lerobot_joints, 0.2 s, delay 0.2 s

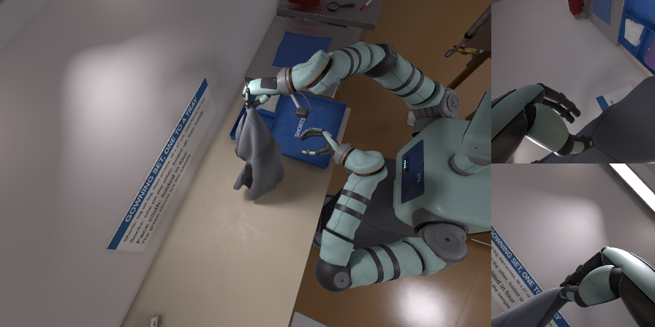R joints 123 29 -71 52 93 -85 73, 607 10 683, 43 3 -90, 90 8 43, 0, tips 15 33 105, 18 41 105, 4 36 104. L joints 87 49 -49 131 70 -94 32, 435 20 534, 88 12 -45, -20 97 -12, 30, tips 13 -18 105, 18 -61 106, 4 -60 106. Torso joints 399. Base. Camera 466 385 1213, 18 -35 -92, -96 -25 -10
{"right_j1.pos": 123.1, "right_j2.pos": 29.3, "right_j3.pos": -71.1, "right_j4.pos": 51.8, "right_j5.pos": 93.3, "right_j6.pos": -85.4, "right_j7.pos": 72.7, "right_grip.pos": 0, "right_thumb_x.pos": 15.0, "right_thumb_y.pos": 33.2, "right_thumb_z.pos": 104.8, "right_index_x.pos": 18.2, "right_index_y.pos": 40.6, "right_index_z.pos": 105.0, "right_middle_x.pos": 3.6, "right_middle_y.pos": 36.0, "right_middle_z.pos": 104.4, "left_j1.pos": 87.3, "left_j2.pos": 49.1, "left_j3.pos": -48.6, "left_j4.pos": 131.0, "left_j5.pos": 70.3, "left_j6.pos": -94.1, "left_j7.pos": 32.3, "left_grip.pos": 38, "left_thumb_x.pos": 12.8, "left_thumb_y.pos": -17.6, "left_thumb_z.pos": 104.8, "left_index_x.pos": 17.8, "left_index_y.pos": -60.6, "left_index_z.pos": 105.6, "left_middle_x.pos": 3.7, "left_middle_y.pos": -60.4, "left_middle_z.pos": 105.5, "t1.pos": 399.4, "forward.pos": 0.0, "left.pos": 0.0, "turn_left.pos": 0.0}

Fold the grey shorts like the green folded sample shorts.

{"right_j1.pos": 124.0, "right_j2.pos": 28.4, "right_j3.pos": -71.6, "right_j4.pos": 50.4, "right_j5.pos": 94.2, "right_j6.pos": -88.0, "right_j7.pos": 72.0, "right_grip.pos": 0, "right_thumb_x.pos": 19.2, "right_thumb_y.pos": 74.8, "right_thumb_z.pos": 76.1, "right_index_x.pos": 13.6, "right_index_y.pos": 11.8, "right_index_z.pos": 86.0, "right_middle_x.pos": 5.4, "right_middle_y.pos": 23.3, "right_middle_z.pos": 95.2, "left_j1.pos": 87.9, "left_j2.pos": 48.3, "left_j3.pos": -49.2, "left_j4.pos": 130.8, "left_j5.pos": 69.9, "left_j6.pos": -94.8, "left_j7.pos": 32.6, "left_grip.pos": 38, "left_thumb_x.pos": 12.6, "left_thumb_y.pos": -16.9, "left_thumb_z.pos": 104.7, "left_index_x.pos": 17.8, "left_index_y.pos": -60.5, "left_index_z.pos": 105.6, "left_middle_x.pos": 3.7, "left_middle_y.pos": -60.3, "left_middle_z.pos": 105.6, "t1.pos": 399.5, "forward.pos": 0.0, "left.pos": -0.2, "turn_left.pos": 0.0}
